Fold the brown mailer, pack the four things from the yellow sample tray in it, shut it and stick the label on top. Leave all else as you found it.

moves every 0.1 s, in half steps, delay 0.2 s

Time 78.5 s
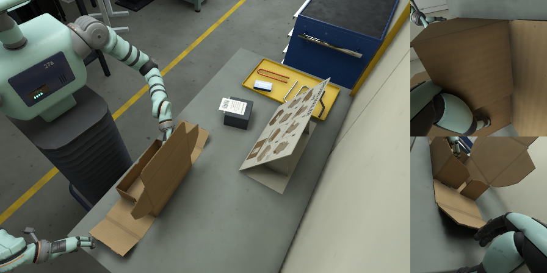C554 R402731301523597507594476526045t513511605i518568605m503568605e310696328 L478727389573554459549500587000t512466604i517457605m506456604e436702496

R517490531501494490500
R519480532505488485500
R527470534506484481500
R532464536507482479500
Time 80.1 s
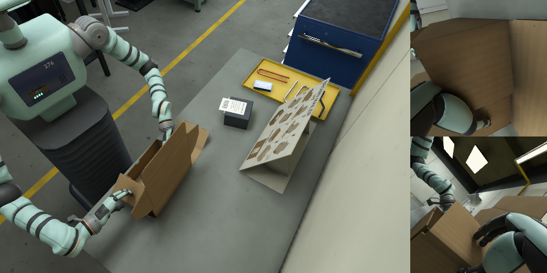C554 R437713338544572554546430555047t513510605i518571606m503568605e347696334 L478727389573554459548500587000t512466604i517457605m506456604e436702496

hold
hold
R504504499486496510500t500503500i500498500m500497500 L499506502497500495500t506466480i498521488m498510495
R509510499475490519500t500508500i500493500m500491500 L501500503499500497500t507464477i498522486m498510494
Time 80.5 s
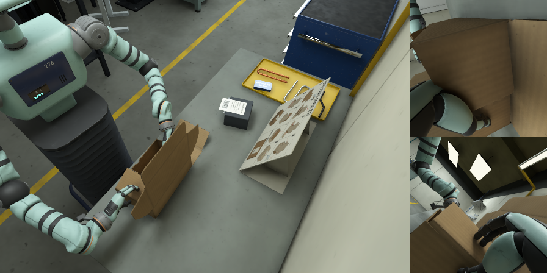C554 R439714340543571556543430556046t513510605i517569606m503569605e349696334 L478727389573554459548500587000t512466604i517457605m506456604e436702496

R508510501470488522500t500511500i500488500m500488500 L501496503499500497500i498523486m498511494
R504510501470490522500t500501500i500496500m500496500 L502492501501500498500
R502510501468490521500t500504499i500499499m500500499 L500492500
R501510503468492519500
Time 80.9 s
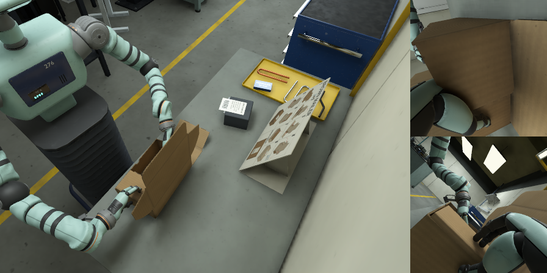C554 R441717340527587542547450572032t513518605i518561606m503563606e353690330 L479726389573556460548500588000t512466604i518458604m507457604e437701495

R501512503468494519500t500508499i500495499m500497499
R501514503469494517500
R501520504474496515500
R499524504479500512500m500497500
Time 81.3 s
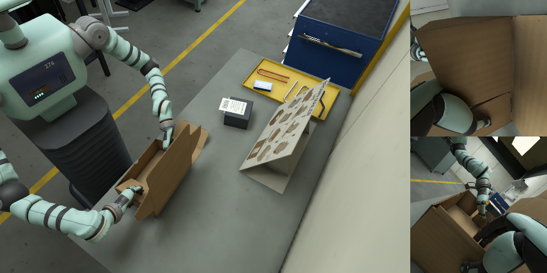C554 R441721339512597521548476584027t513522604i518561605m503563604e357685328 L479726389573555460548500588000t512467604i518458604m507457604e437701495

R497528503487500506500t500502500i500497500
R497528501495500503500t500502499i500496499m500498500
R498526499t500504499i500495499m500497500
R496524499t500505499i500494499
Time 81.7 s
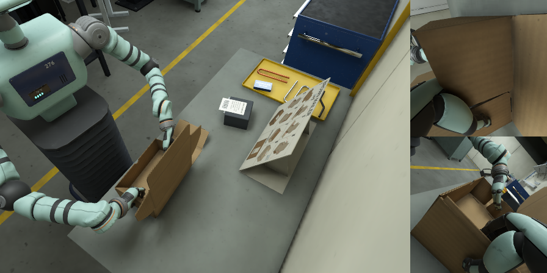C554 R441726340506599512549487586024t513524604i518560605m503561605e359685329 L479726389573555460548500588000t512466604i518458604m507457604e437701495

R496518499t501506499i500494499m500496500
Rt501506498i500493499
Rt501507498i500493499
Rt501509498i500492499m500496499
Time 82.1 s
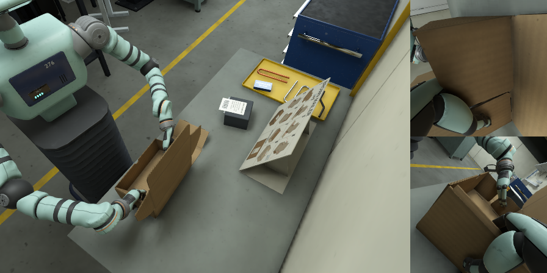C554 R441729340506599511549487586021t513525603i518559605m503559605e359686330 L479726389573555460548500588000t512466604i518458604m507457604e437701495

Rt501509498i499492499m500496499
Rt501511497i499491498m500495499
Rt501512497i499491498
Rt501513496i500490497m501495498 L499498502
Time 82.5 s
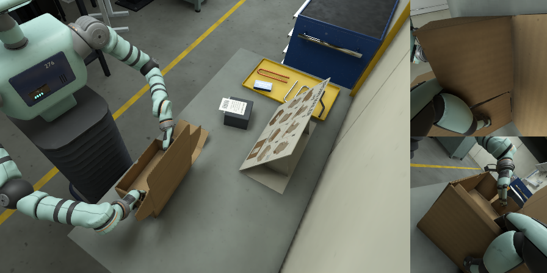C554 R441730340506599511549487586019t513526603i518557605m503558605e359686330 L479726389573555460548500588000t512466604i518458604m507457604e437701495

Rt502514495i500489497m501495498
Rt501512497i500491498m500495499
Rt501508498i500493499m500497500
Rt501506499i500495499
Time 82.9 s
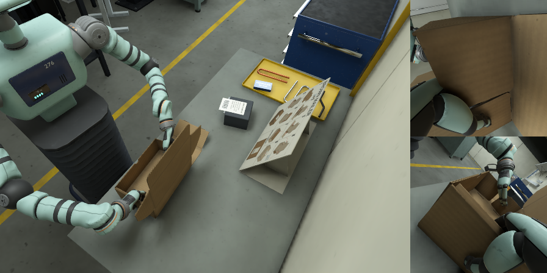C554 R441730339506599511549488586016t513528603i518556604m504556604e359686330 L479726389573555460548500588000t512466604i518458604m507457604e437701496

Rt502515495i499489497m500495498
R497504501503500497500t502519493i499487496m500493498
R498504499505500497500t502521492i499485495m500492497 Lt507463476i498521487m497511493
R498504499505500497500t503521492
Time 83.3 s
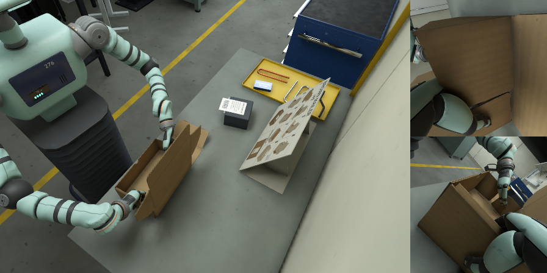C554 R441730339507599512549487586014t513528603i517554605m503555604e359686330 L479726389573555460548500588000t512466604i518458604m507457604e437701496

R497504501505500497500t503521491i500485494m501492497
R497504501505500497500t503520491i500484494m501492497
R497506501505500497500t503520491i499483494m500491497
R497506503505500497500t503520491i499483493
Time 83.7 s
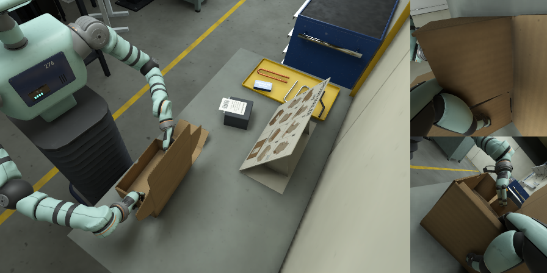C554 R441730339508599515549483586008t513533602i518553604m504553604e359686330 L479726389573555460548500588000t512466604i517458604m505457604e437701496

R497504503505500497500m500492497
Rt503520491i499484493
Rt503520490i498483492m501492496
Rt503521489
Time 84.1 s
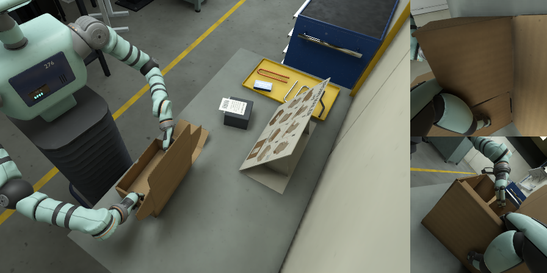C554 R440731339509598517549481585004t513534601i518551604m503552604e358687331 L479726389573555460548500588000t512466604i517457604m505457604e437701496

hold
Rt504522489i500481492m500491496
hold
Rt504523488i500480491
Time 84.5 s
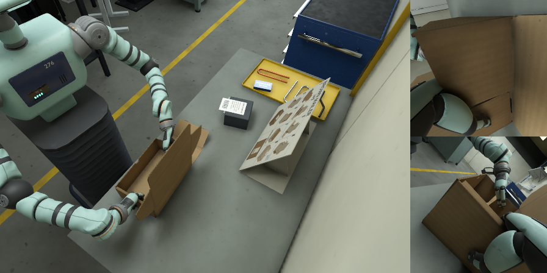C554 R440731339509598517549481585003t513535601i515550604m503551604e358687331 L479726389573555460548500588000t512466604i517457604m505457604e437701496

Rt505524486i502480490m501490495
hold
hold
hold
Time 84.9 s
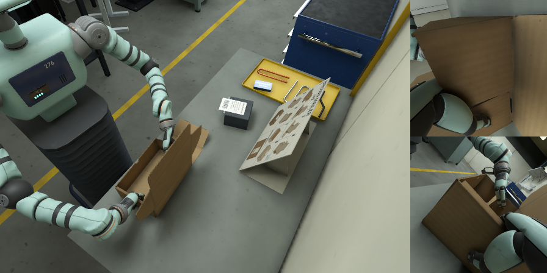C554 R440731339509598517549481585003t513535601i519550604m504551604e359687331 L479726389573555460548500588000t512466604i517457604m505457604e437701496

R499510504497500501500t503518492i498484493m500493497
R499518504495500503500t502511496i498489496m500495498
R498524506492500504500t501509497i499492497m499498499 Lt506463476
R501530504492500506500t501506498i500494498m499499500
R501528504492500506500t501504499i500496499
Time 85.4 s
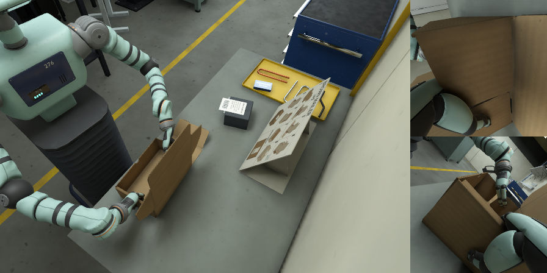C554 R440732339508599513549485586004t513534601i517550604m504551604e359687331 L478726390573555460548500588000t512466604i517457604m505457604e437701496

R499528504492500506500t500503500i500496499m500499500
R499526504491500508500t500502500i500497499m501500500
R499528504491500508500t500501500i500497499
Ri500498499
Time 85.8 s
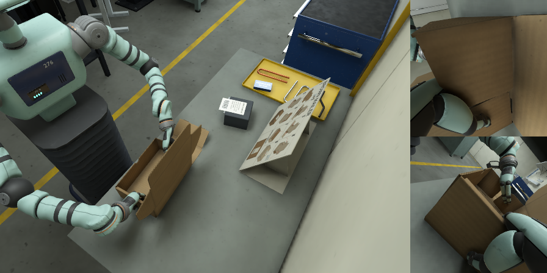C554 R440732339506599509550489586006t513534602i517551604m503552604e360686331 L478726389573555460548500588000t512466604i517457604m505457604e437701495

Rt500503500i500496499m500498500
R499526504t500502500
hold
Rt500504499i500495499 Lt504471484i499517491m500508495
R500524506494498504500t501509497i500492498m500496499 Lt501489496i500506497m500503498
R499522510t501510496 Lt500501500i500499500m500499500
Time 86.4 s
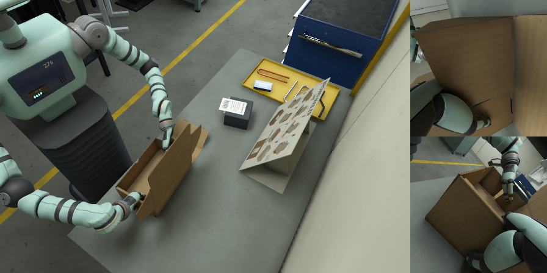C554 R440733339505600508550491586006t513533603i518551605m504552605e360686331 L478726389573555460548500588000t512467604i517457604m506457604e437701495

R499522508496498505500i499491497m500495498 Lt500501500i500499500m499499500
Rt501511496 L497494503t500502500i500498500m500498500
L474478515t500502500i500498500m500498500
Ri500494498m500498500 L451462526t500505500i500494500m500494500
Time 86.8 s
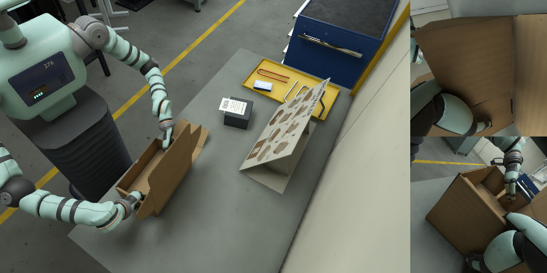C554 R441734340503600505549494587005t513531603i517548604m504549603e361686331 L477725390573555460548500588002t512469605i518455605m505454605e437701496

L441454531t501511499i500488500m499488500e461508534
L442454534499500502500t501515500i500484501m499484501e462506532
L453458539498496506500t501516500i500482501m499483501
L466462546497492514500
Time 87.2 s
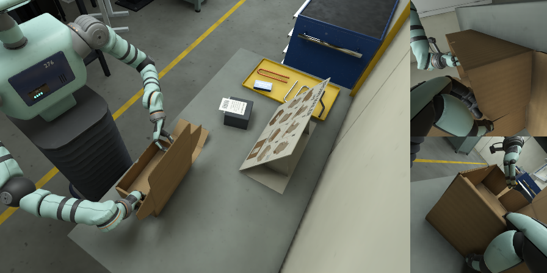C554 R441733340503600505549494587005t513531603i517548604m504549604e361686331 L466716396573555460548500588021t512478604i518445605m505444605e429702503

L490466556498486527500i500493500m499493500
L515474568496478539500t500503500
L537480580496470549500
L551484588496466558500e507446561
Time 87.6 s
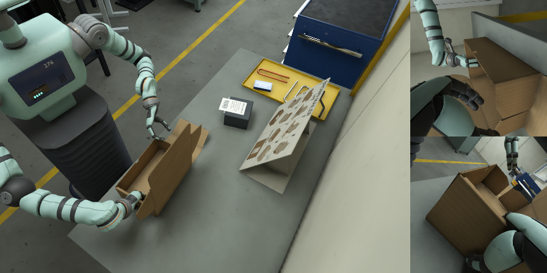C554 R441733340503600505549494587005t513531603i517548604m504549604e361686331 L464710411563570467534513593044t513489605i518432606m503432605e426698513

L556486590493466559500e505438561
L556486590493464559500e508432559
L556488590495464559500e506432551
L555496583494466555500e504442539
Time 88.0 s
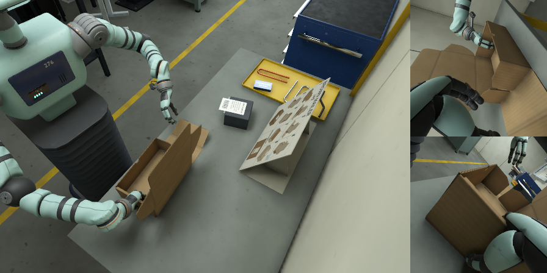C554 R441734340503600505549494587005t513531603i517548604m504549604e361686331 L474708429538589475505525597045t513489605i518432606m503432605e428684526

L545514568496472545500e496466524
L532536551498480533500
L518560529498490518500
L507576511499496508500
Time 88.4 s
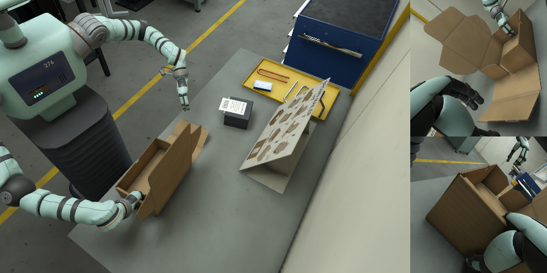C554 R441734340503600505549494587005t513531603i517548604m504549604e361685331 L483711445510597477477525594045t513489605i518432606m503432605e428677532

L502548501
L501514498
hold
hold
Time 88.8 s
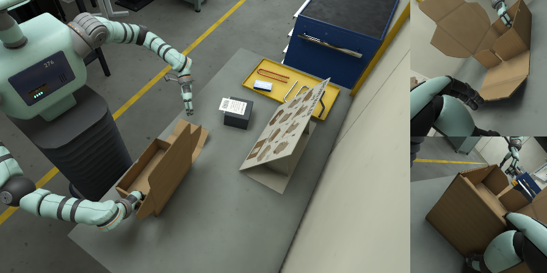C554 R441734340503600505549494587005t513531603i517548604m504549604e361685331 L484722447506597476474525593045t513489605i518432606m503432605e425682529

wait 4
L501498498
hold
hold
L499520497
L499542497
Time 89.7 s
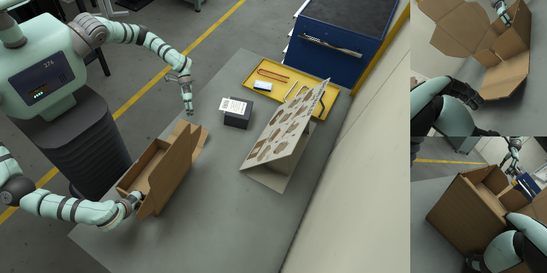C554 R441733340503600505549494587005t513531603i517548604m504549604e361685331 L484723446507597476474525593045t513489605i518432606m503432605e426682529

L501548498
L497546495
L490526484500498500500
L485504474496500499500
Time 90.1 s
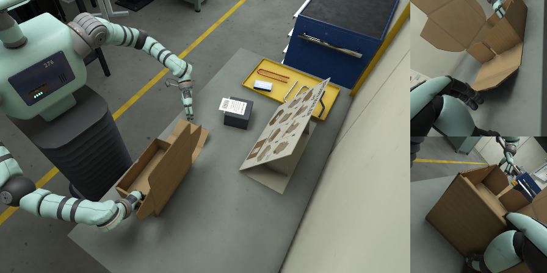C554 R441734340503600505549494587005t513531603i517548604m504549604e361685331 L483733446506597476474525593045t513489605i518432606m503432605e423687526

L485488470491506497500
L485480468485512495500i500499500
L486474460480516496500
L486466453478518495500e501524477
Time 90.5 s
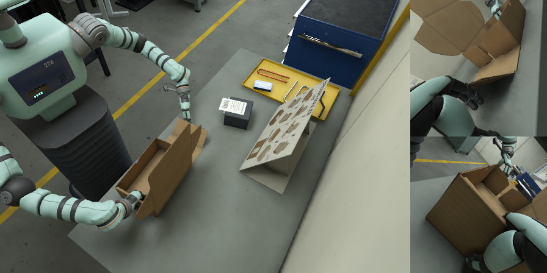C554 R441734340503600505549494587005t513531603i517548604m504549604e361685331 L481731440507595469478532592045t513490605i517432606m503432605e422690524

L487456449478520497500
L489450444478522497500
L488446435475524498500
L484446427475528500500i501499499
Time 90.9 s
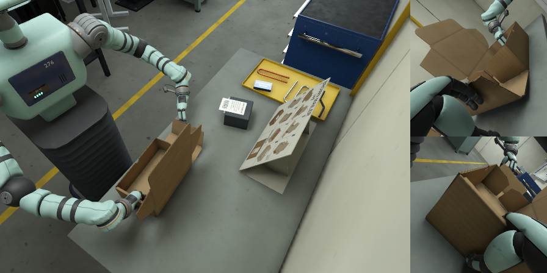C554 R441734340503600505549494587005t513531603i517548604m504549604e361686331 L478722429504588453493547588045t513490605i517433606m503432605e424694519

L483454418474532502500
L482466414476532503500i501496500
L482482416480530504500
L482496420482530503500i500496501
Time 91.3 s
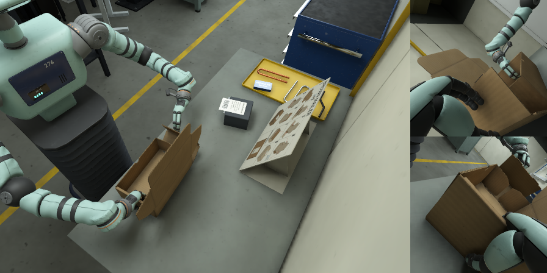C554 R441734340503600505549494587005t513531603i517548604m504549604e361686331 L473712409489576436514565575044t513490605i518433605m503432605e433698507

L486510428489526503500
L489518439495522503500
L492512466497512501500
L496504488i500502500
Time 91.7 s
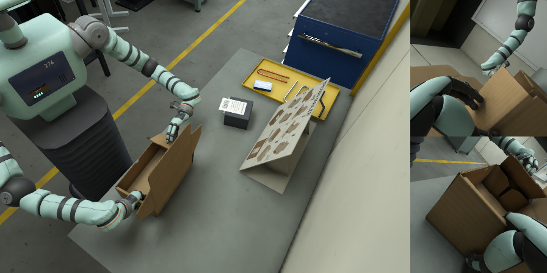C554 R441734340503600505549494587005t513531603i517548604m504549604e361686331 L470714395474570434525571566047t513490605i518430606m503431605e439701491

hold
L500500500
L501502498503500499500i500502500m500503500
L503506497515506492500i499508500m500509500
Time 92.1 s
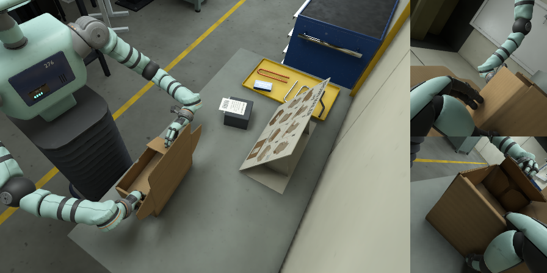C554 R441734340503600505549494587005t513531603i517548604m504549604e361686331 L469714394475570434525571566046t513490605i518431606m503431605e439701489

L506508494529512489500i499512500m500512500
L506510494534512486500t500498500i500503500m500504500
L504510495535508484500t501484498i500507499m500504499
L501510496535508484500t500490499i500500499m500499499
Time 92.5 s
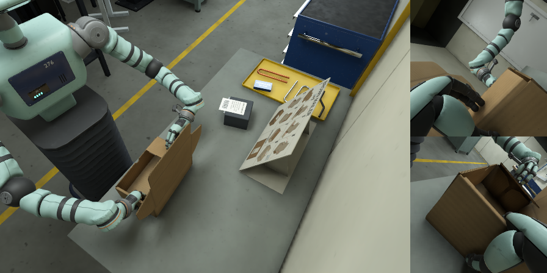C554 R441734340503600505549494587005t513531603i517548604m504549604e361686331 L470717394477584451536554576039t513489605i518438606m503437606e446696488

L499512496533508484500t500493499
L499514496533508484500t500496499i500504499m500503499
L497514495533506484500t500496500
L497518495528502484500t500497500i500504500m500503500
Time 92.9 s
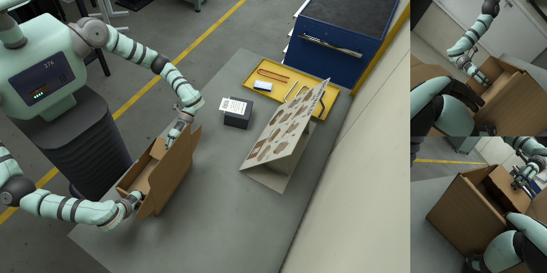C554 R441734340503600505549494587005t513531603i517548604m504549604e361686331 L471720394486596475546529584028t513479603i518439605m503438605e454689486

L497524495521500488500t500497500m500502500
L499528497513500494500t500497500i500503500
L501530498m500502500
L500528500t500497499i500505499m500503500
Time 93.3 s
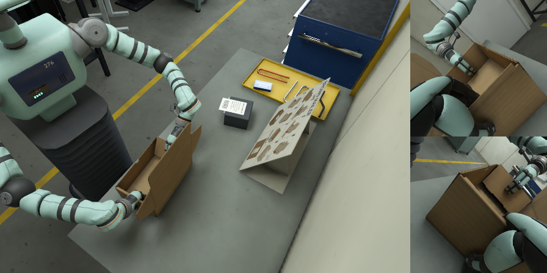C554 R441734340503600505549494587005t513531603i517548604m504549604e361686331 L470725394493599488548514587023t513476604i518441605m503440604e457686483

L500526500t500496499
L502518501t500495499i500506499
Lt500494499i500507499m500503500
Lt501493498m500503499
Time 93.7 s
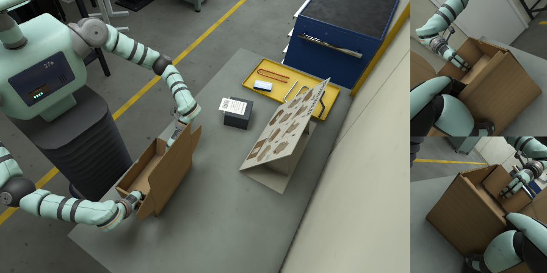C554 R441734340502600505549495587005t512531603i517548604m504549604e361686331 L470729393493599488548514587022t513475603i518441605m503441605e455688482

L500504500t501493498i499507499m500504499
Lt501491497i499509498m500505499
Lt501490497i499509498
Lt501489497i500510498m500505499
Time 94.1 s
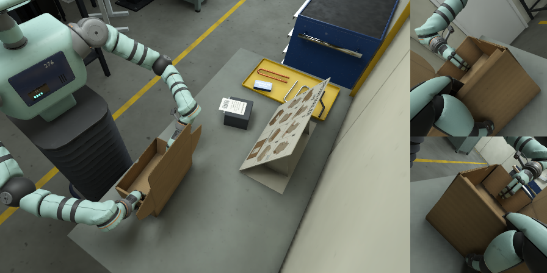C554 R441734340502600505549494587005t513531603i517548604m504549604e361686331 L471729394493599488548514587019t513474603i518443605m503442604e455688482

Lt501488497
Lt501487496i500510498m500505499
Lt501486496i499511497
Lt501489497i499509498
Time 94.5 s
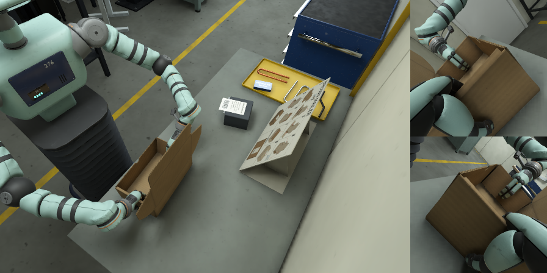C554 R441734340502600505549494587005t513531603i517548604m504549604e361686331 L471730394493599488548514587016t513473603i518445605m503444604e455688482

Lt501492498i499506498m501503499
Lt501495499i500504499m501501500
Lt501487496i500509497m501504499
L500504500497500501500t502480493i500514496m500507498
L500504500495500503500t502478492i499515495m500508497
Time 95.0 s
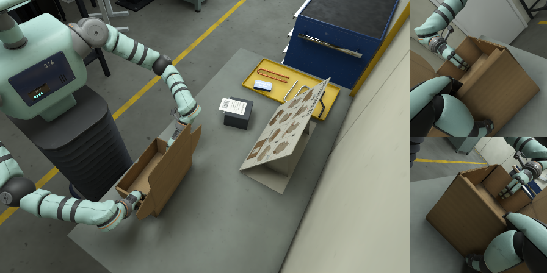C554 R441734340502600505549494587005t513531603i517548604m504549604e361686331 L471730394493599488548513587016t513473603i518445605m504444605e455688482

L500504500495500503500t502479491i499515495m500508497
L500506500495500503500t503478491i499515494
L501506498495500503500i500516494m500508497
L499506497495500503500t503479491i500516494
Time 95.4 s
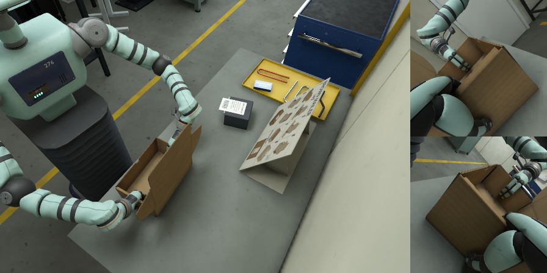C554 R441734340502600505549495587005t512531603i517548604m504549604e361686331 L471730394492599485548517586010t513469602i517447604m504447604e455689483

L499506497494500504500
Lt503479490i499516494m500508497
Lt503478490i498516493
hold
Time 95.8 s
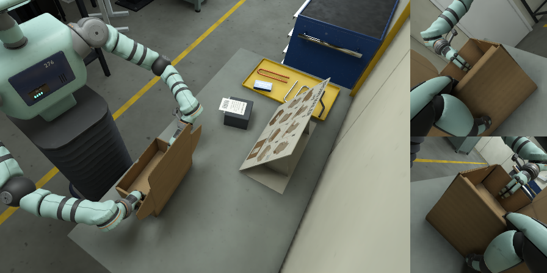C554 R441734340502600505549495587005t512531603i517548604m504549604e361686331 L471730395490598482548520586006t513467602i519449604m503448604e454690483

Lt503478488i498517492m501507496
Lt503477488i500518492m501508496
hold
Lt504476487i501518491m500508496
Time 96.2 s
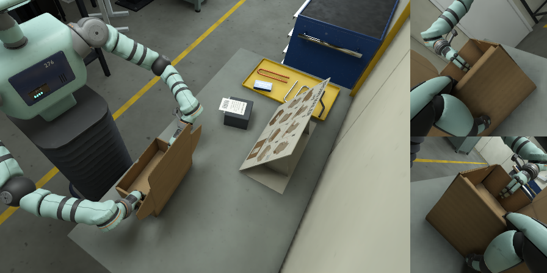C554 R441734340502600505549495587005t512531603i517548604m504549604e361686331 L471731395490598482548520586004t513466601i516450604m504449603e454690484

hold
hold
hold
hold
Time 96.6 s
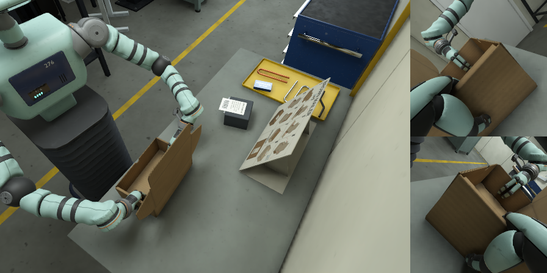C554 R441734340503600505549495587005t513531603i517548604m504549604e361686331 L472731395490598482547520586003t515467601i524452603m504451603e454690483

L493512496503502499500t502477488i493515493m500506497
L493518496505502497500t501484493i493511495m500503498
L493526496508502496500t500488496i493505498m500501500
L493530496508502496500t500492498i494504499m500500501
L494526494508500496500t500495499i497503499m500499501
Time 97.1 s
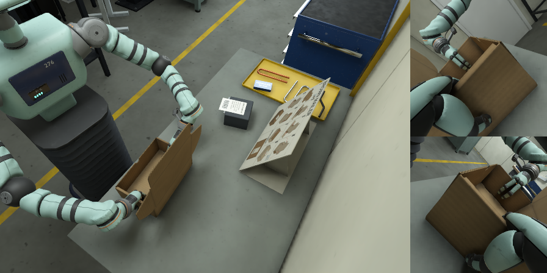C554 R441734340502600505549494587005t512531603i517548604m504549604e361686331 L472732395493599485548516586004t514467601i520451604m504450603e454690483

L496526492510500495500t500497499i499503499
L496526492510500495500t500497499i500502499m500499500
L496526494510500495500t500498499i500501499
L496524494t500499500i500501500m500499500
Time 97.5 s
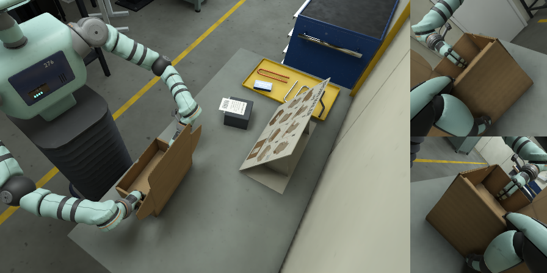C554 R441733340502600505549495587005t512531603i517548604m504549604e361685331 L471733395495599490548511587006t514468602i518450604m504449604e455689482

hold
L499516497503500499500i500499500m500499500
Lt500495499i500501500m500501500
L500516500
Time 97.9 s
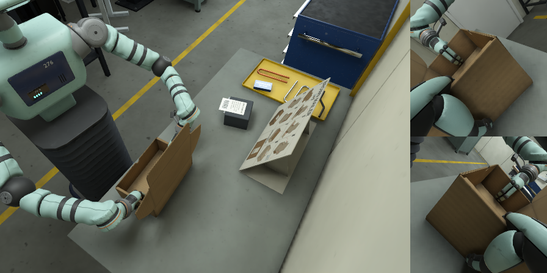C554 R441734340502600505549495587005t512531603i517548604m504549604e361686331 L471734394497600493548507587010t513472603i518451604m504448604e455689481

Li500501500
hold
Rt502514495i500493498m500498499 Lt500495499
R497504501t503516494i500491497m500497499 L498504499t501489497i500504499m500502500
R497490501t503517493m500497498 L494488498t501484494i499508497m500504499
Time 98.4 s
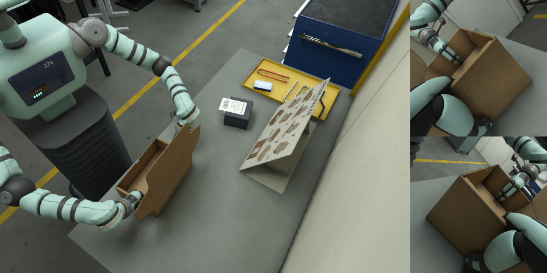C554 R441733340502600505549495587005t512531603i518548604m504549604e361686331 L471734394497600494548507587008t513471603i518451604m504449604e455689481

R487484496503496499500 L480480491499498502500
R472480489503494499500 L458480486497494501500t501484494i499508497m500504499
R459482482501492498500 L439484486498492499500
R454488480501492498500 L434488484498492499500m500502499e483518501
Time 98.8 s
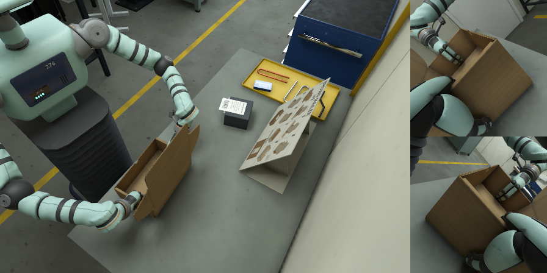C554 R437731337502600505546495588005t513531604i518548604m504548603e358686329 L466731392497600494546506589005t513470603i517453603m504452603e456688482

R454492479503490499500 L437492481499492502500
R458494475503490499500 L441494480499492502500i500508497
R472496482 L456496486
R489498496502496501500 L479496493497498501500t502483493i500509496m500503499
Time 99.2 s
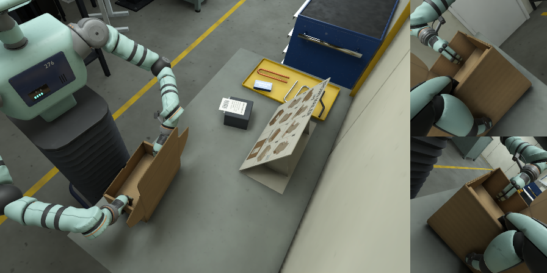C554 R429730332502600505541495591005t513531603i518548604m504549604e350686325 L455730389498600494541506591005t513469603i517452604m504452603e452691483

R497496503502498501500
hold
hold
B500503498
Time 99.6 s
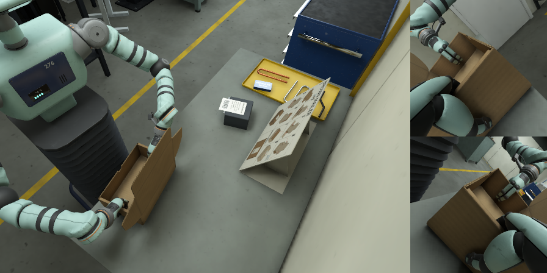C554 R427730331502600505540494591005t513531603i518548604m504549604e350686324 L452730389497600494540507592005t513469603i517453604m503452604e452692483

B500509494
Rt501517493i499491496m500497499 B499517490
B499525485
B499533479
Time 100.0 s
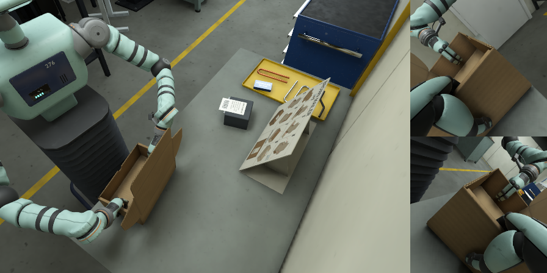C554 R428730333502600506542494591005t513531603i518548604m504549604e350686327 L454730390498600494542506591005t513469603i517453604m503452604e455692484

R503496509 B498541475
B498548471
B499553467
B499558464
